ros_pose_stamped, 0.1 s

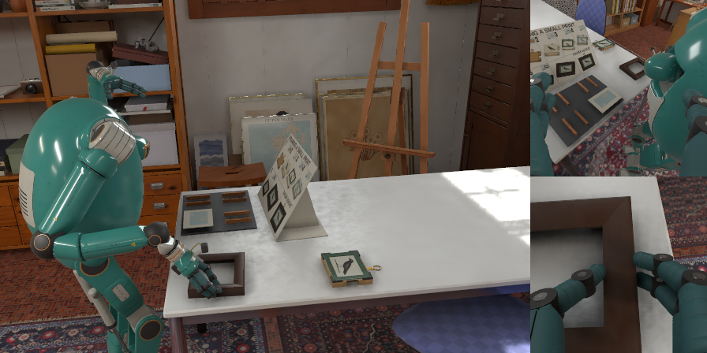R 149 -506 24, 53 -35 -77, -56 -83 0, 26, tips 0 -21 145, 12 22 146, -12 22 146. L 245 257 463, 16 -93 -34, -98 -20 9, 126, tips 0 75 145, 12 -74 147, -12 -74 147. Base. Camera -421 -1575 837, 54 76 -37, 80 -59 -4
right_pose: {position: {x: 0.1486, y: -0.5063, z: 0.0243}, orientation: {x: 0.900, y: -0.276, z: 0.324, w: 0.098}}
right_gripper: {position: 0.0255}
right_thumb: {thumb_x: 0.0000, thumb_y: -0.0209, thumb_z: 0.1446}
right_index: {index_x: 0.0115, index_y: 0.0217, index_z: 0.1458}
right_middle: {middle_x: -0.0115, middle_y: 0.0218, middle_z: 0.1460}
left_pose: {position: {x: 0.2448, y: 0.2567, z: 0.4626}, orientation: {x: 0.650, y: -0.497, z: 0.423, w: 0.390}}
left_gripper: {position: 0.1261}
left_thumb: {thumb_x: 0.0000, thumb_y: 0.0751, thumb_z: 0.1455}
left_index: {index_x: 0.0115, index_y: -0.0741, index_z: 0.1465}
left_middle: {middle_x: -0.0115, middle_y: -0.0741, middle_z: 0.1465}
base: {forward: 0.0000, left: 0.0000, turn_left: 0.000}

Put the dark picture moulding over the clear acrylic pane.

right_pose: {position: {x: 0.1487, y: -0.5063, z: 0.0303}, orientation: {x: 0.900, y: -0.276, z: 0.324, w: 0.097}}
right_gripper: {position: 0.0108}
right_thumb: {thumb_x: 0.0000, thumb_y: 0.0106, thumb_z: 0.1282}
right_index: {index_x: 0.0115, index_y: -0.0022, index_z: 0.1359}
right_middle: {middle_x: -0.0115, middle_y: -0.0039, middle_z: 0.1354}
left_pose: {position: {x: 0.2446, y: 0.2568, z: 0.4629}, orientation: {x: 0.650, y: -0.497, z: 0.423, w: 0.390}}
base: {forward: 0.0001, left: -0.0001, turn_left: 0.000}
